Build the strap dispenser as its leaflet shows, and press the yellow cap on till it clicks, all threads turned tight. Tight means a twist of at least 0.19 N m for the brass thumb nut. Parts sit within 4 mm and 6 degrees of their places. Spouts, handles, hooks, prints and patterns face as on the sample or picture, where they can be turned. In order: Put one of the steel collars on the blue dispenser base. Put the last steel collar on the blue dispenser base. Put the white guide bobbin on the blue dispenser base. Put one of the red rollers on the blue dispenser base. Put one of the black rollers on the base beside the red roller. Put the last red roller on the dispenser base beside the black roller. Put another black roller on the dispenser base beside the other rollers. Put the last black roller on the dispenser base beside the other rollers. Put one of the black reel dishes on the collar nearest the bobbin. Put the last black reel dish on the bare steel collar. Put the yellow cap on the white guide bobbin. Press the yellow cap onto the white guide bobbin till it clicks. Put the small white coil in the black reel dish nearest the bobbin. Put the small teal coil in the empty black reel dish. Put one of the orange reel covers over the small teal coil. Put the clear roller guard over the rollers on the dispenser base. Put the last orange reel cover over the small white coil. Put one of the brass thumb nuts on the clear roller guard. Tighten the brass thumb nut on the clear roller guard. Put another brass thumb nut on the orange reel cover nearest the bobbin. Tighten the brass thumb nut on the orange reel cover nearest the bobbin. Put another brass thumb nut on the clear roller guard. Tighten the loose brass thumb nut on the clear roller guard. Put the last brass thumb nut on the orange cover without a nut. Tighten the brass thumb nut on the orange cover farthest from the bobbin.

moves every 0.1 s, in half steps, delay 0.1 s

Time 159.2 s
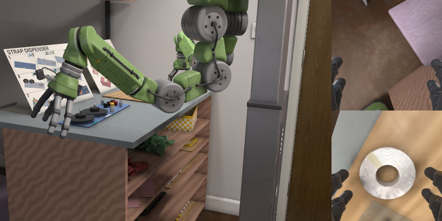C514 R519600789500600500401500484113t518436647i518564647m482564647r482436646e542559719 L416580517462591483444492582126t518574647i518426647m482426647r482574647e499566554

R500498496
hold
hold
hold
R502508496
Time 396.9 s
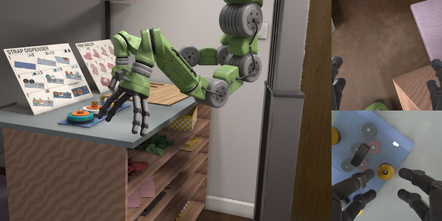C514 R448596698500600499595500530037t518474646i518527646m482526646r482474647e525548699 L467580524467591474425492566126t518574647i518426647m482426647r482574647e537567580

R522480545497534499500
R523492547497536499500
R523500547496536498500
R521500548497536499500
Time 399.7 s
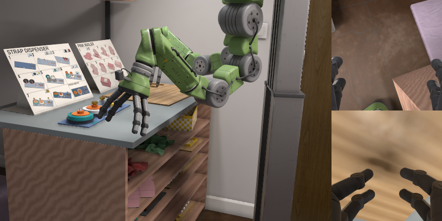C514 R484593773482598501494500400039t518473646i518528646m482527646r482473647e547563724 L467580524467591474425492566126t518574647i518426647m482426647r482574647e537567580

R529500550501536502500
R529500550502536503500
R528500548502536503500
R529498550502536503500
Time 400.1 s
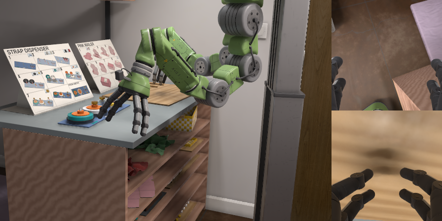C514 R491594784481598506466499406039t518473646i518528646m482527646r482473647e548565727 L467580524467591474425492566126t518574647i518426647m482426647r482574647e537567580

R531498549502536503500
R531500549501536502500
R531500549503536501500
R530500547504536502500
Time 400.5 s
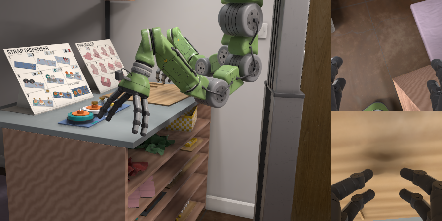C514 R497594795482598512442499419039t518473646i518528646m482527646r482473647e549566731 L467580524467591474425492566126t518574647i518426647m482426647r482574647e537567580

R530500547504536502500
R531498549502536503500
R532498546502536503500
R532500546504536502500
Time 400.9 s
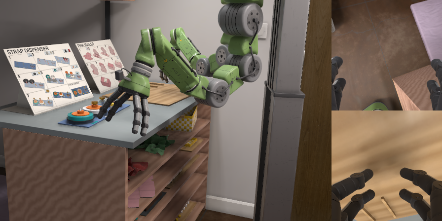C514 R504594806484597519422499438039t518473646i518528646m482527646r482473647e550567735 L467580524467591474425492566126t518574647i518426647m482426647r482574647e537567580

R532500546504536500500
R532500546503536501500
R532498546504536502500
R532498546506536501500
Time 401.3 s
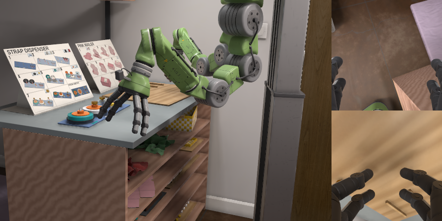C514 R511594816489596525408499462039t518473646i518528646m482527646r482473647e551566740 L467580524467591474425492566126t518574647i518426647m482426647r482574647e537567580

R531500544504536500500
R531500544503536501500
R531498544503536501500
R532498543504536500500
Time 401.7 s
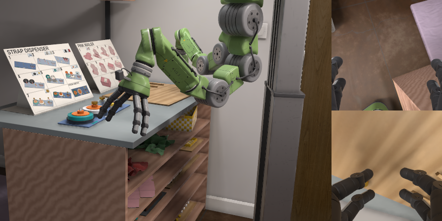C514 R518594827496596529401500488039t518473646i518528646m482527646r482473647e550564745 L467580524467591474425492566126t518574647i518426647m482426647r482574647e537567580

R532498543504536500500
R531500542504536500500
R530500543504536500500
R527500539504532500500
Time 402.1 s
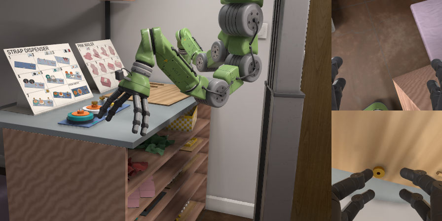C514 R525595837505595531401500516039t518473646i518528646m482527646r482473647e550561751 L467580524467591474425492566126t518574647i518426647m482426647r482574647e537567580

R523502533504528500500
R521508525503522501500
R513516513503512501500
R506522501
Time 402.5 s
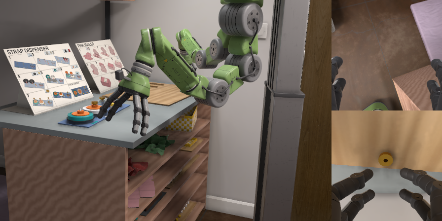C514 R530596844511594531406500535039t518473646i518528646m482527646r482473647e550559755 L467580524467591474425492566126t518574647i518426647m482426647r482574647e537567580

R501514497
R501504497500500500500
hold
R502496499
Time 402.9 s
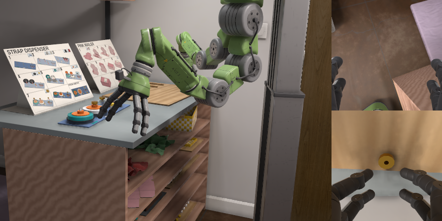C514 R530599844512594532407500536039t518473646i518528646m482527646r482473647e550560755 L467580524467591474425492566126t518574647i518426647m482426647r482574647e537567580

hold
hold
hold
R502496496
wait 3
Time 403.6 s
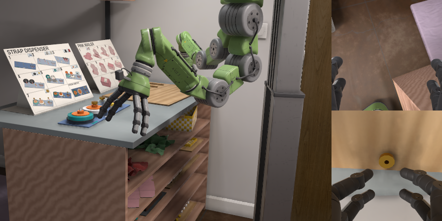C514 R530599843512594532407500536039t518473646i518528646m482527646r482473647e550560754 L467580524467591474425492566126t518574647i518426647m482426647r482574647e537567580

R501508497
R501518497
R501524497
R501526497t500502500i500498500m500498500r500503500
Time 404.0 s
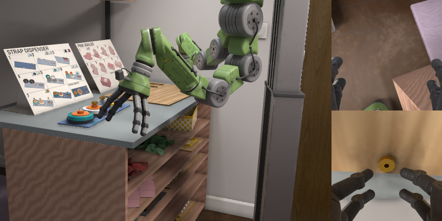C514 R530602843512594531407500536039t518473646i518528646m482527646r482473647e550561754 L467580524467591474425492566126t518574647i518426647m482426647r482574647e537567580

R502522499t500505500i500492500m500492500r500505500
R502516499i500490500m500496500r500505500
Rt500505500i500495500m500496500r500505500
Rt500505500i500496500m500496500r500505500
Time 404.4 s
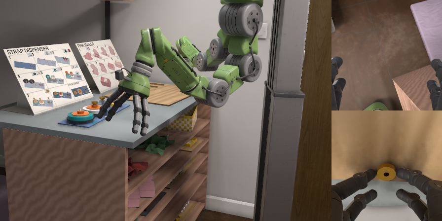C514 R530606843512594532407500536027t518478646i518520646m482522646r482478647e550562753 L467580524467591474425492566126t518574647i518426647m482426647r482574647e537567580

Rt500502500i500495500r500505500
Rt500499500i500500501m500496500r500505500
Rm500496500r500505500
Ri500501500m500496500r500505500
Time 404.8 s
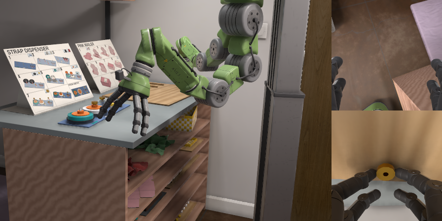C514 R530606843512594532407500536026t518477647i518520647m482518646r482484647e550562753 L467580524467591474425492566126t518574647i518426647m482426647r482574647e537567580

Rm500496500r500505500
Rm500496500r500505500
Rm500496500r500505500
Rm500495500r500505500
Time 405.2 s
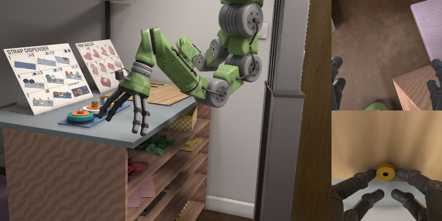C514 R530606843512594532407500536027t518477647i518520647m482513646r482489647e550562753 L467580524467591474425492566126t518574647i518426647m482426647r482574647e537567580

Rm500495500r500506500
Rm500495500r500505500
Rm500495500
Ri500499500m500497500
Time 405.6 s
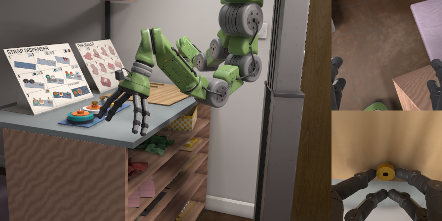C514 R530606843512594532407500536027t518478647i518520647m482508647r482494647e550562753 L467580524467591474425492566126t518574647i518426647m482426647r482574647e537567580

Rt500507498i500490497m500491496r500510495
Rt500514495i500481493m500483491r500519490
Rt500517494i500476490m500478487r500524486
hold
hold
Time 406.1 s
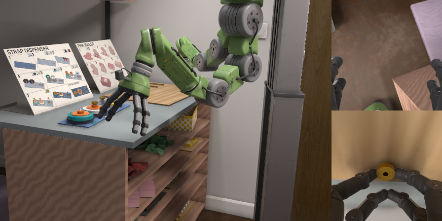C514 R530606843512594532407500536021t518480646i518518646m482506646r482496646e550562753 L467580524467591474425492566126t518574647i518426647m482426647r482574647e537567580

hold
R502500499
hold
Rt500506498i500492497m500477488
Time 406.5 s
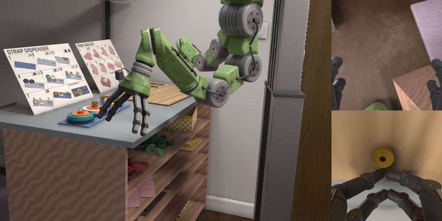C514 R530607843512594531407500536000t518491642i518503640m482506646r482496646e550562753 L467580524467591474425492566126t518574647i518426647m482426647r482574647e537567580

R502498499t500494504i500510506m500499501r500500501
Rt500497504i500506506m500498501
Rt500499503r500501500
Rt500502502i500499502r500502499
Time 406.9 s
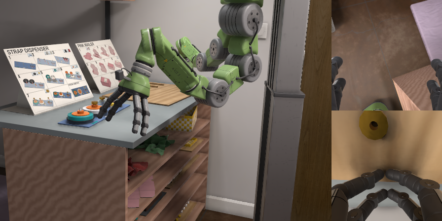C514 R530606843512594532407500536003t518489645i518509645m482507648r482494648e550562753 L467580524467591474425492566126t518574647i518426647m482426647r482574647e537567580

Rt500503501i500497501
R502500499t500505500i500496500
R500500500t500506500
Rt500506497i500491496m500488495r500511495
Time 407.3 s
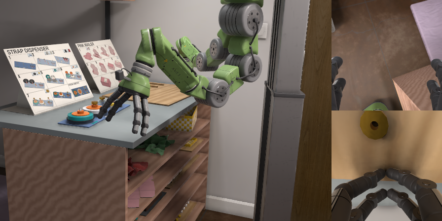C514 R530606843512594532407500536000t518492647i518506647m482507648r482494648e550562753 L467580524467591474425492566126t518574647i518426647m482426647r482574647e537567580

Rt500512494i500482491m500480490r500520490
Rt501516491i500476487m500475485r500525485
hold
Rm500476486
R502494499t500514493i500479489m500477487r500523487
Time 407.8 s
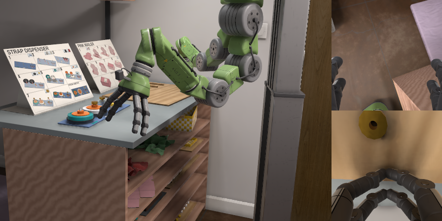C514 R529606843512594532407500536000t518494646i518505646m482505647r482495647e550562753 L467580524467591474425492566126t518574647i518426647m482426647r482574647e537567580

R502482499t500503496i500492494m500490493r500510493
R502468499t500488500i500511500m500511499r500490499
R500462493t500479501i500522501m500522500r500479500
R499466484i500522502m500521501r500479501
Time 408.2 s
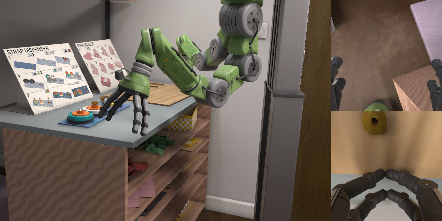C514 R529601843512594532406500535014t518483646i518513646m482513646r482487646e550561754 L467580524467591474425492566126t518574647i518426647m482426647r482574647e537567580

R498480471
R495492463
R494500461
R495500463
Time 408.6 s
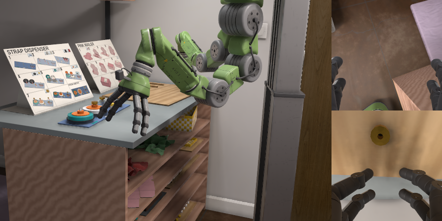C514 R528598836512594532406500535038t518473647i518527647m482527647r482473647e550564749 L467580524467591474425492566126t518574647i518426647m482426647r482574647e537567580

R494500461
R494500464
R497502469
R499500477
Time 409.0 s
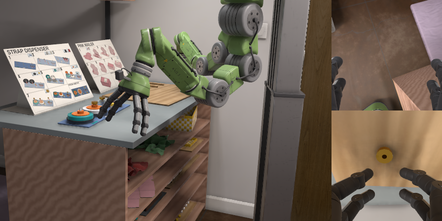C514 R527599828512594532407500536038t518473647i518527647m482527647r482472647e551567744 L467580524467591474425492566126t518574647i518426647m482426647r482574647e537567580

R499500487
hold
hold
R502508499
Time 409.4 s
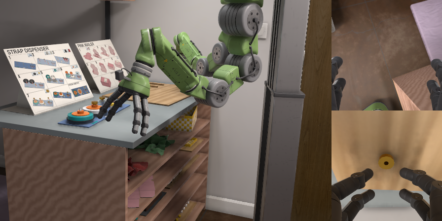C514 R526599827512594532407500536038t518473647i518527647m482527647r482472647e551568743 L467580524467591474425492566126t518574647i518426647m482426647r482574647e537567580

R502518499
R501522497
R501524497t500504500i500497500m500497500r500503500
R502522499t500506500i500495500m500495500r500505500
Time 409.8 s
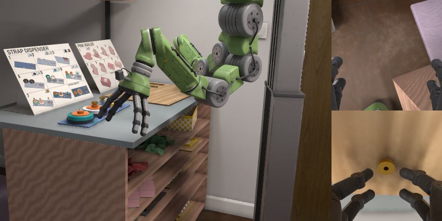C514 R526604827512594532407500536037t518474647i518527647m482527647r482473647e551569741 L467580524467591474425492566126t518574647i518426647m482426647r482574647e537567580

R502516499t500506500i500495500r500505500
R502508499t500506500i500495500m500495500r500505500
Ri500495500m500495500r500505500
Rt500506500i500495500m500495500r500505500
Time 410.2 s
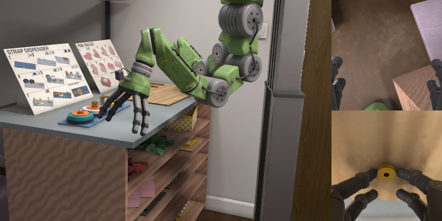C514 R526606827512594532407500536025t518480647i518521647m482521647r482479647e551570741 L467580524467591474425492566126t518574647i518426647m482426647r482574647e537567580

Rt500506499i500498500m500495500r500505500
Rt500501499i500500499m500495500r500505500
Rm500495500r500505500
Ri500499500m500495500r500505500
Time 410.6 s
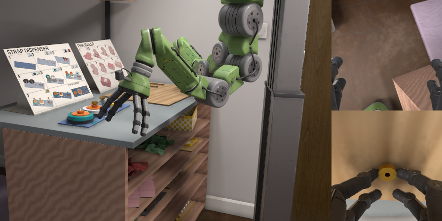C514 R526606827512594532407500536024t518481647i518521646m482515647r482485647e551570741 L467580524467591474425492566126t518574647i518426647m482426647r482574647e537567580

Ri500500501m500495500r500505500
Rm500495500r500506500
Ri500501500m500495500r500506500
Rm500495500r500506500
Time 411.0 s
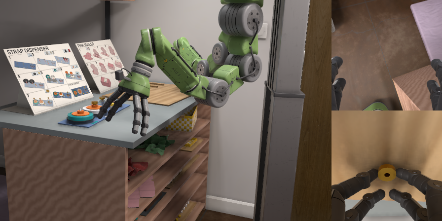C514 R526606827512594532407500536024t518481647i518521647m482509647r482491647e551570741 L467580524467591474425492566126t518574647i518426647m482426647r482574647e537567580

Rm500495500
Rt500506498i500491497m500493496r500508496
Rt500512496i500482494m500485492r500515491
Rt500516493i500476490m500479487r500522486
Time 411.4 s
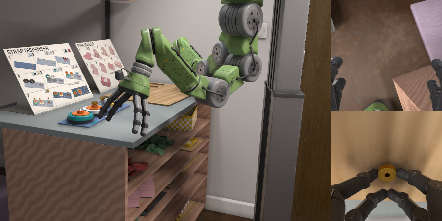C514 R526606827512594532407500536021t518482646i518519646m482506646r482495646e551570741 L467580524467591474425492566126t518574647i518426647m482426647r482574647e537567580

Ri500478491r500521488
Rt500516494
Rt500511496i500485495m500486493r500514493
Rt500509497i500487496m500489495r500512495
R502496499t500507498i500491497m500492496r500508496
R500484496502496499500
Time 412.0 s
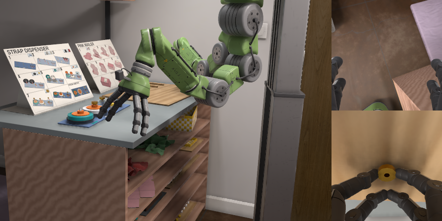C514 R526606827512594531407500536021t518482646i518519646m482506646r482495646e551570741 L467580524467591474425492566126t518574647i518426647m482426647r482574647e537567580

R496468493502490499500i500490497
R489462483500480500500
R482466476498470501500
R480474472500466500500
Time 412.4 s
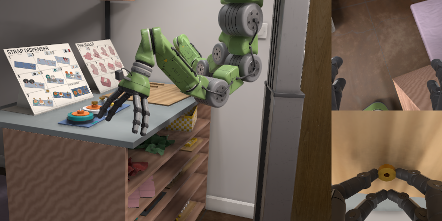C514 R524600824509594533403500525021t518482646i518519646m482506645r482495646e551569739 L467580524467591474425492566126t518574647i518426647m482426647r482574647e537567580

R480480472500466500500
R477484472500464500500
R477484472500464500500t500508497i500489497m500490496r500510496
R479486471498464501500i500490497m500491496r500509496
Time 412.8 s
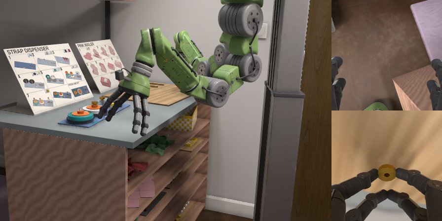C514 R518596818500594534400500498021t518482646i518519646m482506645r482495646e552570735 L467580524467591474425492566126t518574647i518426647m482426647r482574647e537567580

R479486471498464501500
R480486472500466500500
R479488471500466500500
R479486471500464500500
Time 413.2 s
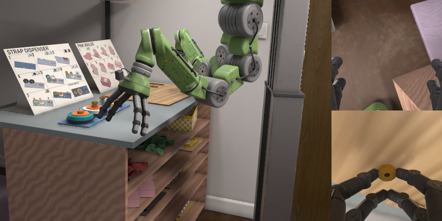C514 R513593812490594533404500471021t518482646i518520646m482506646r482495646e553571732 L467580524467591474425492566126t518574647i518426647m482426647r482574647e537567580

R479486471498464501500
R479486471498464501500
R479486471500464500500
R481486470500466500500
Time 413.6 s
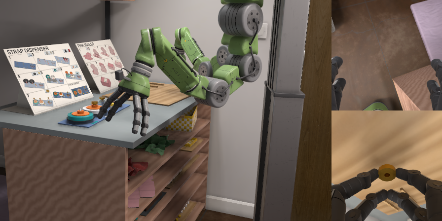C514 R507590806481594529416500446021t518482646i518520646m482506646r482495646e553570731 L467580524467591474425492566126t518574647i518426647m482426647r482574647e537567580

R482486471500468500500
R484488475498472501500
R487492480498476501500
R493494485500484500500
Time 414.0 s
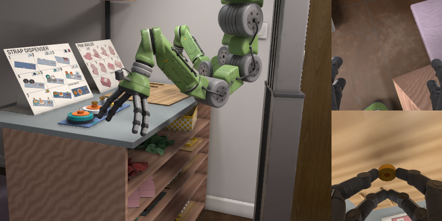C514 R503588800475594524431500428021t518482646i518520646m482506646r482495646e553569729 L467580524467591474425492566126t518574647i518426647m482426647r482574647e537567580

R496494490500490500500
hold
hold
hold
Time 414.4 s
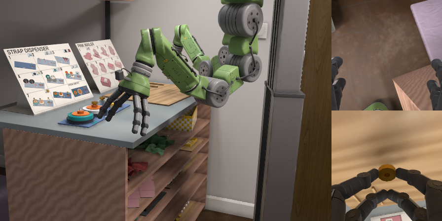C514 R502587798474594522436500423021t518482646i518520646m482506646r482495646e553569729 L467580524467591474425492566126t518574647i518426647m482426647r482574647e537567580

B501504505
B505515518
B510530535
B514542550
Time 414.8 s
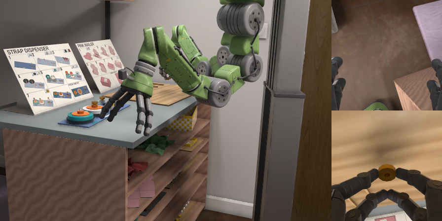C514 R492588789472594519440499420021t518482646i518520646m482506646r482495646e546569721 L472578514468590471422492562126t518574647i518426647m482426647r482574647e538567571

B515550559
B515551560
B514546554
B511534541
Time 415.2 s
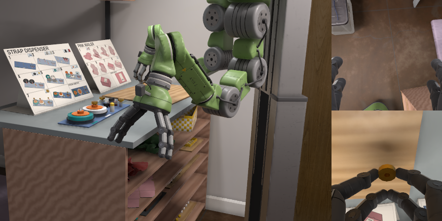C514 R459587745470594516455501411021t518482646i518520646m482506646r482495646e525569692 L487581470474591468412492547126t518574647i518426647m482426647r482574647e544567543

B506519524
R504506517
hold
R500504507498498501500
